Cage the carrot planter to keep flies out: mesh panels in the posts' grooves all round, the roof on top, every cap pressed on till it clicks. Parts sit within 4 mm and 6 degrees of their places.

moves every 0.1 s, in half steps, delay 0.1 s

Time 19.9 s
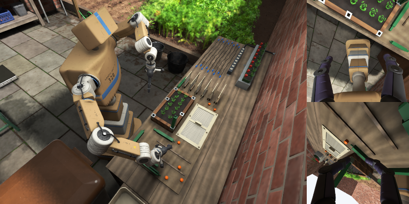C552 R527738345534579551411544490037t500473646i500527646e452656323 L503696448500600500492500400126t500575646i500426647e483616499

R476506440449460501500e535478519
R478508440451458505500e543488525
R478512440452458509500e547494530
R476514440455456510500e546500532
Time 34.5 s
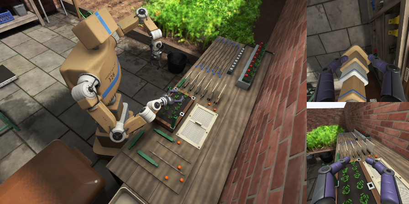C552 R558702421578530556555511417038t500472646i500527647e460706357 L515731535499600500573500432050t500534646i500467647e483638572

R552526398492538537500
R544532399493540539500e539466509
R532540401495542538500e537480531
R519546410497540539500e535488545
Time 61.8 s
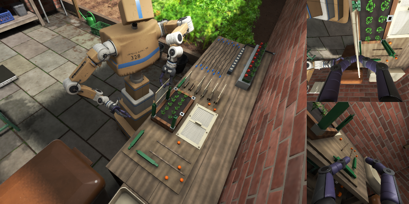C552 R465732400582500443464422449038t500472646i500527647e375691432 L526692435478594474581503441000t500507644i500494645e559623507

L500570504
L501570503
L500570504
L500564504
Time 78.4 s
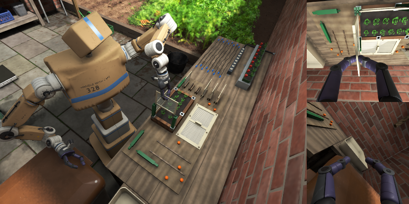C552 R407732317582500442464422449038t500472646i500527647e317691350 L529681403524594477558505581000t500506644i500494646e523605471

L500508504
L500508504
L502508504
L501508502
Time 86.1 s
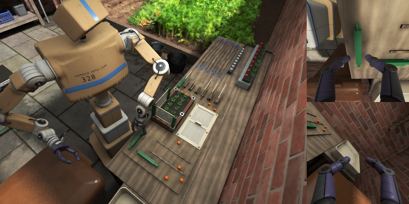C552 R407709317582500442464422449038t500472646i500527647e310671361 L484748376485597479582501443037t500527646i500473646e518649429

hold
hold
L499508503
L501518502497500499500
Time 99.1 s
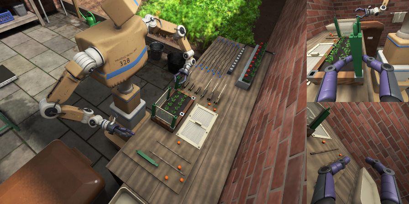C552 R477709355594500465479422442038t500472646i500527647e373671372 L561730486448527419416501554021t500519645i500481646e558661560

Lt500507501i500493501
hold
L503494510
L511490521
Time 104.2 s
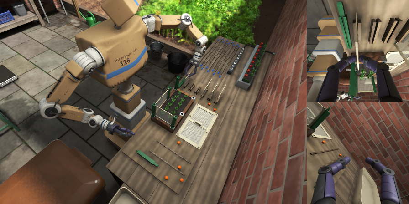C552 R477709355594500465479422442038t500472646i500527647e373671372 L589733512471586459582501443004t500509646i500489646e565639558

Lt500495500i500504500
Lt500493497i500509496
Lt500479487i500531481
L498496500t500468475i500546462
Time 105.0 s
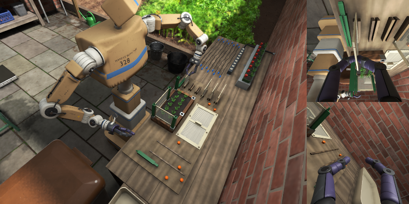C552 R477709355594500465479422442038t500472646i500527647e373671372 L589727512471586459582500443000t500504644i500491645e564636560

L491412479498500502500
L482406456497500505500
L473404433497500506500
L465404420497500506500
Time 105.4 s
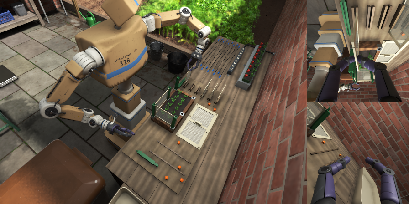C552 R477709355594500465479422442038t500472646i500527647e373671372 L587711506470585457583501444000t500504644i500491645e563630562

L458404413497502506500
L450406414497502508500e507464475
L441408419e504464473
L433410422499504504500e503464477
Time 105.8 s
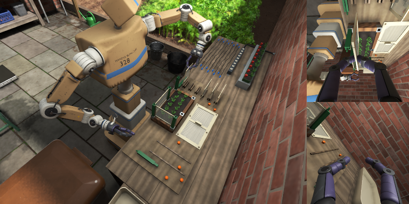C552 R477709355594500465479422442038t500472646i500527647e373671372 L578692488466583456582504443000t500504644i500491645e564623559

L422416430500504502500
L413426437504504501500
L409450452506502497500
L411478466505502493500
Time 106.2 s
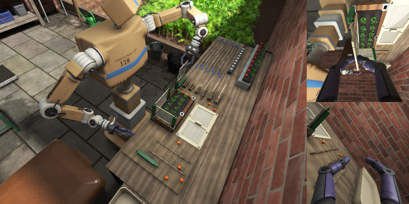C552 R477709355594500465478422442038t500472646i500527647e373671372 L562676473465584459581505441000t500504644i500491645e564616554

L439506484503502495500
L471522496
L492518501
hold
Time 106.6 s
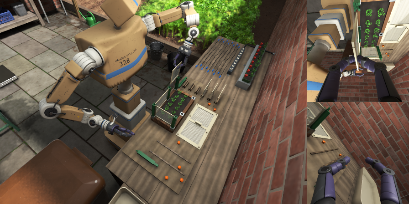C552 R477709355594500465479422442038t500472646i500527647e373671372 L551678470467586462580504441000t500504644i500491645e565616552

hold
hold
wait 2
L500498502
L501498504
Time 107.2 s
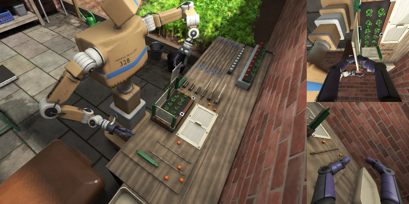C552 R477709355594500465479422442038t500472646i500527647e373671372 L551678470467586461580504441000t500504644i500491645e565616552

hold
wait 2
L498500500
L500504500502500500500t500468475i500549455
L500508500
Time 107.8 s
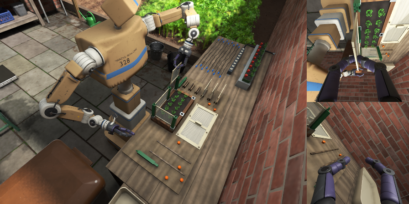C552 R477709355594500465479422442038t500472646i500527647e373671372 L551678470467586462580504441000t500504644i500491645e565616551

L498508500
L498508502
L498508502
L498508502
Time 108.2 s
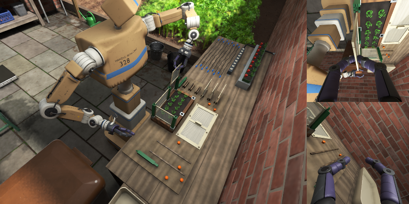C552 R477709355594500465479422442038t500472646i500527647e373671372 L551680470467586462580505441000t500504644i500491645e566617551

L498506502
L498506502
L498508502
L498508502
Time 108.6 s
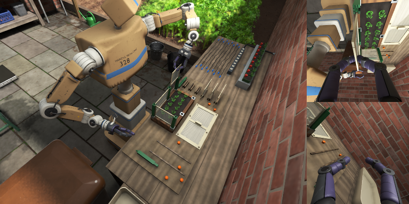C552 R477709355594500465479422442038t500472646i500527647e373671372 L551682470467586462580505441000t500504644i500491645e566618551

L498508502
L498508502
L498508502
L498508502
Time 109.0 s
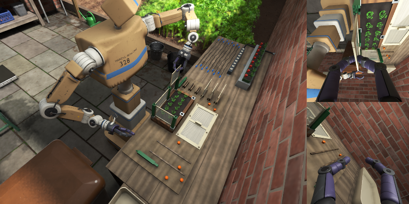C552 R477709355594500465479422442038t500472646i500527647e373671372 L551685470467586462580505441000t500504644i500491645e566619551

L498508502
L498504502
hold
hold
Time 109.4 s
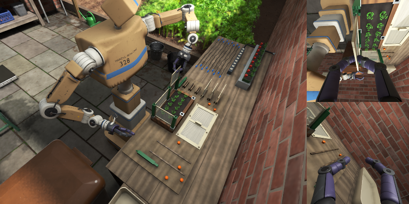C552 R477709355594500465479422442038t500472646i500527647e373671372 L551686470467586462580505441000t500504644i500491645e566620551

L498510502
L498526502
L498546500e505516495
L498562502
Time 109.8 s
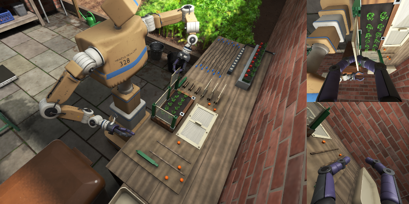C552 R477709355594500465479422442038t500472646i500527647e373671372 L551690470467586462580505440000t500504644i500491645e567622550

L498568502
L498572502
L498568502500500500500
L498566502
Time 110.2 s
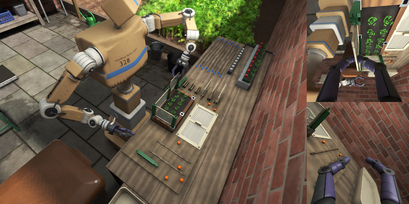C552 R477709355594500465479422442038t500472646i500527647e373671372 L551706470466587463580505440000t500504644i500491645e568629548

L498550502
L498532502
L498522502
L498516502t500475483i500542468
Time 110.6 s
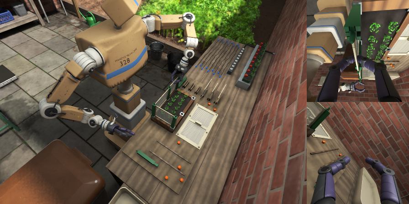C552 R477709355594500465479422442038t500472646i500527647e373671372 L551716470466587463580506440000t500504644i500491645e569634547

Lt500491495i500517492
Lt500501500i500499500
L498498500t500503500i500497500
Lt500504500i500495500
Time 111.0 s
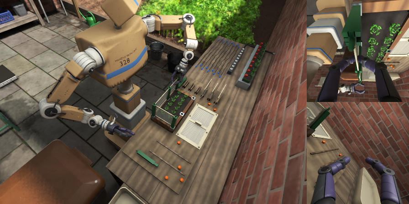C552 R477709355594500465479422442038t500472646i500527647e373671372 L551718470466587463580505440000t500506645i500490646e569634547

Lt500513500i500490500
Lt500513501i500490501
Lt500509501i500495501
hold
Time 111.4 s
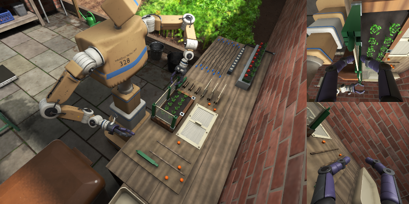C552 R477709355594500465479422442038t500472646i500527647e373671372 L551718470467587463580505441021t500518646i500480646e569635547

hold
Li500501500
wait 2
L500484502t500503500i500497500
L500466502
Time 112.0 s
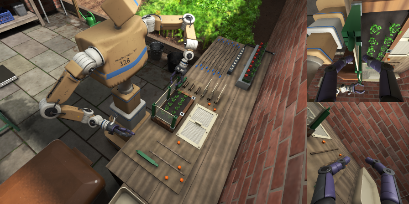C552 R477709355594500465479422442038t500472646i500527647e373671372 L551717470466587463580505441022t500520646i500481647e569635547

L499444504500498500500
L499430506502496502500i500499500e498460512
L506428513508484503500
L511438523517470506500
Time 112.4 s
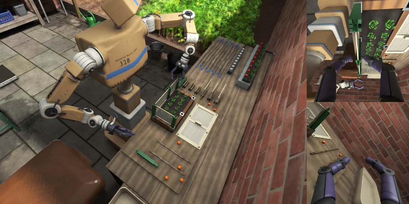C552 R477709355594500465478422442038t500472646i500527647e373671372 L552704471468587463583507445028t500523646i500478647e568627550

L518456532525454509500
L524472541530442510500
L526488545532438510500
L527500547531434508500
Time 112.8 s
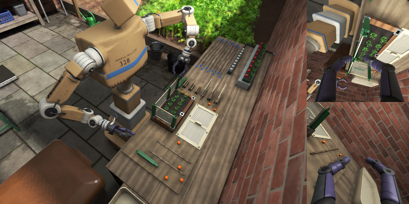C552 R477709355594500465479422442038t500472646i500527647e373671372 L557698479475592470597521484028t500523646i500478647e566623553

L526508545531434506500
L527512547531432504500e498488498
L526516545528434500500e500492498
L527520547528430498500e499490496
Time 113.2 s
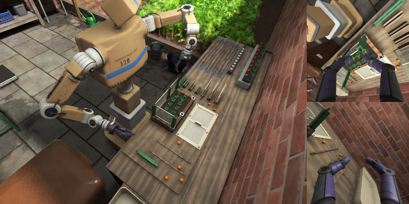C552 R477709355594500465479422442038t500472646i500527647e373671372 L563700488483596479593522530028t500523646i500478647e566622554

L527524547526432498500e501490492
L527528547525430494500e501486490
L527530547523432493500e502494486
L527532547523432491500e505500489
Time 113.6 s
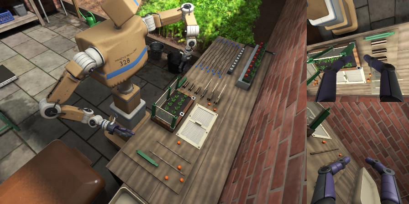C552 R477709355594500465479422442038t500472646i500527647e373671372 L570707499494600493562509578028t500523646i500478647e566620553

L529534547520432487500
L529536547520432485500
L527540549520432481500
L527542551517432479500
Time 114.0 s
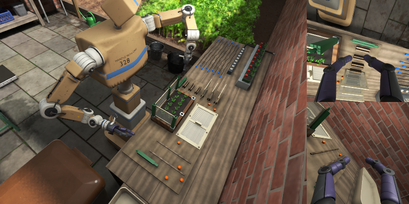C552 R477709355594500465479422442038t500472646i500527647e373671372 L576715509504600508517491598028t500523646i500478647e567623550

L527544549515432476500
L529546549513434474500
L529550549512436472500e507528479
L529554549510438468500e508532473
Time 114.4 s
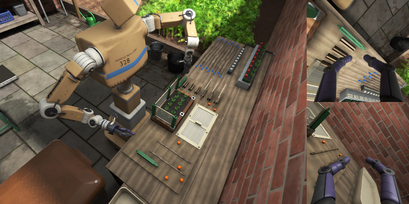C552 R477709355594500465479422442038t500472646i500527647e373671372 L583726520514596523466483592028t500523646i500478647e568629547

L529558549507438465500e507538475
L529564549507440463500
L525570547505446465500
L522568539502456467500
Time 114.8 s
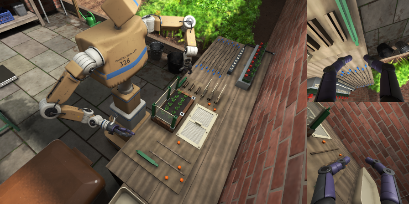C552 R477709355594500465479422442038t500472646i500527647e373671372 L590740530525589537427492568028t500523646i500478647e569639541

L514556526501472478500
L506538513500486488500
L501518504
hold
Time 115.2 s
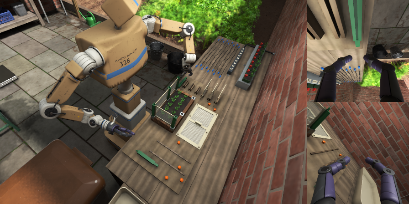C552 R477709355594500465479422442038t500472646i500527647e373671372 L592749534529586542418500557028t500523646i500478647e569646537

hold
hold
L498508500
L498518500
L496532501498500500500e494528497
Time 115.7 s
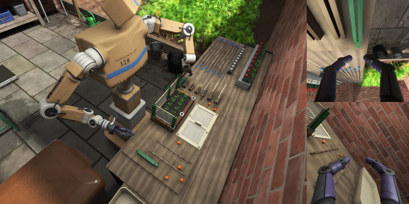C552 R477709355594500465479422442038t500472646i500527647e373671372 L592750534529586541418500557028t500523646i500478647e569648537

L496540499e490538501
L496536501e491534495
L498530500e493524493
L498522500
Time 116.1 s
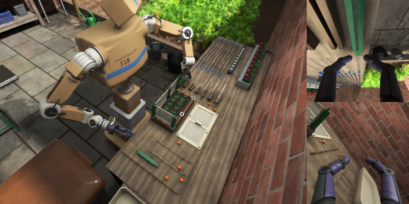C552 R477709355594500465479422442038t500472646i500527647e373671372 L592758534528587541418500557028t500523646i500478647e567654536

L498516500
L498508500
hold
hold
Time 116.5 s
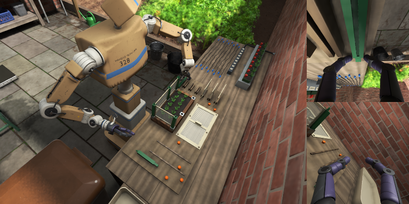C552 R477709355594500465479422442038t500472646i500527647e373671372 L592761533529587541418501557028t500523646i500478646e566656535

Lt500495500i500505500
L498500502500500502500
Lt500495500
Li500505500
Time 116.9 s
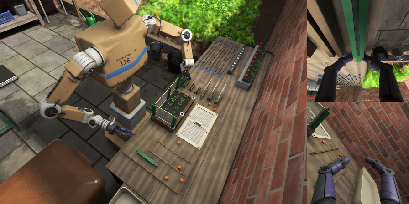C552 R477709355594500465479422442038t500472646i500527647e373671372 L592761533529587541418500557022t500519646i500480647e566656535

Lt500500499i500505500
Li500505500
Li500505500
Li500506500
Lt500501501
Lt500495499i500510496
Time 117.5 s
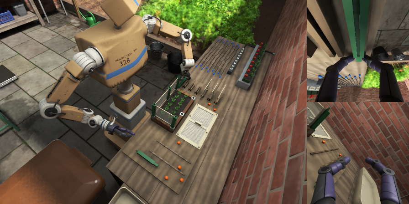C552 R477709355594500465479422442038t500472646i500527647e373671372 L592761533529587541418500557017t500519645i500485647e566656535

Lt500478491i500531483
Lt500471485i500538474
Lt500475487i500532480
Lt500474487i500532480
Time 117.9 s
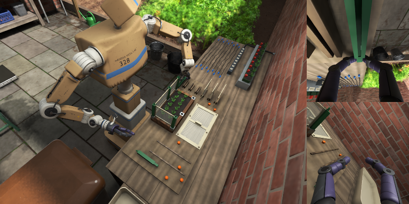C552 R477709355594500465479422442038t500472646i500527647e373671372 L591761534528587541418500557007t500516645i500492644e566656535

Lt500474486i500533479
Lt500473486i500533478
Lt500472485i500534477
Li500535476
Lt500471484i500536475
Lt500470483i500537474
L507498507
L513498518t500469482i500538472
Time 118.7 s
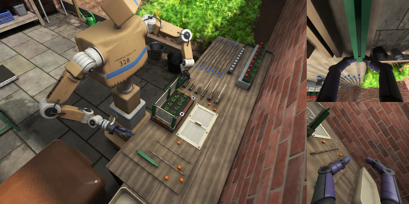C552 R477709355594500465479422442038t500472646i500527647e373671372 L591761534528587541418499557007t500516645i500492644e566656535

L521498534t500469482i500539471
L526498541t500471483i500538473
L531498546t500476488i500531480e497498535
L529498547t500482492i500524487e495500535
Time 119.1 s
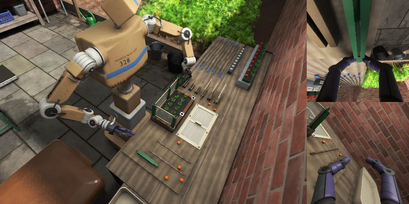C552 R477709355594500465479422442038t500472646i500527647e373671372 L597761540528587541418500557007t500515644i500492644e566655539

L529498547t500483493i500522489
L528498545
L523498535
L516498526t500487494i500517491
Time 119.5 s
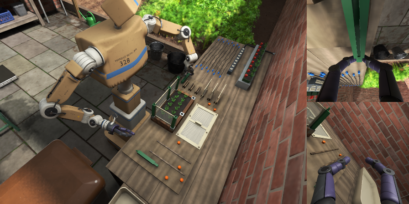C552 R477709355594500465479422442038t500472646i500527647e373671372 L603761550528587541418500557008t500516645i500491645e565655545

L508496513t500495498i500506497
L501496506t500501500i500499500
Lt500503500i500497500
Lt500505500i500496500
